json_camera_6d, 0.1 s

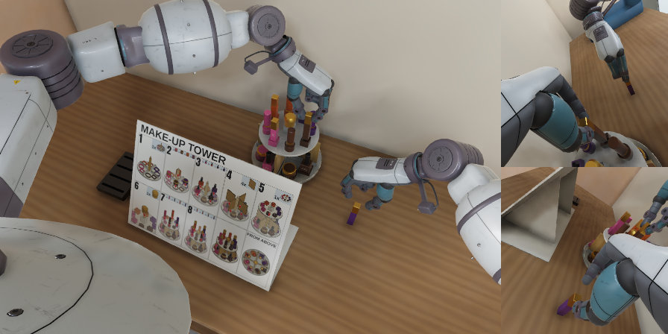R 267 76 934, -5 57 82, -83 -48 29, 19, tips 21 31 153, 23 86 155, 9 54 92. L 146 -132 958, 8 61 79, -95 -20 24, 1, tips 22 -43 153, 24 -74 154, 9 -55 79. Base. Camera 923, -1 -60 -80
{"right": {"position": [0.267, 0.076, 0.934], "rotation": [-0.553, 0.666, -0.500, -0.832, -0.475, 0.286], "gripper": 0.019, "thumb": [0.021, 0.031, 0.153], "index": [0.023, 0.086, 0.155], "middle": [0.009, 0.054, 0.092]}, "left": {"position": [0.146, -0.132, 0.958], "rotation": [-0.301, 0.768, -0.565, -0.951, -0.195, 0.242], "gripper": 0.001, "thumb": [0.022, -0.043, 0.153], "index": [0.024, -0.074, 0.154], "middle": [0.009, -0.055, 0.079]}, "base": [0.000, 0.000, 0.000]}

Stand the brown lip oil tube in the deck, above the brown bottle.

{"right": {"position": [0.267, 0.076, 0.934], "rotation": [-0.553, 0.666, -0.500, -0.832, -0.475, 0.286], "gripper": 0.019, "thumb": [0.021, 0.031, 0.153], "index": [0.022, 0.085, 0.155], "middle": [0.008, 0.054, 0.092]}, "left": {"position": [0.146, -0.128, 0.963], "rotation": [-0.301, 0.768, -0.565, -0.951, -0.195, 0.242], "gripper": 0.000, "thumb": [0.023, -0.055, 0.149], "index": [0.026, -0.062, 0.150], "middle": [0.009, -0.055, 0.079]}, "base": [0.000, 0.000, 0.000]}
